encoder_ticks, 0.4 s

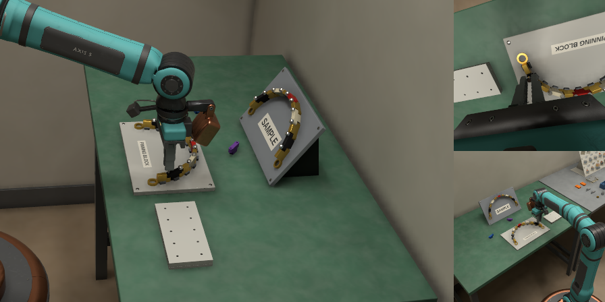R joints -1 -4 110 0 75 -16, 604 6 62, 0 0 -100, -28 96 0, 10. Camera 738 -1436 1027, 0 84 -54, 99 6 9
2040,1998,3294,2045,2899,1869,10

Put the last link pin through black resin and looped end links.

2039,2000,3302,2045,2889,1870,0
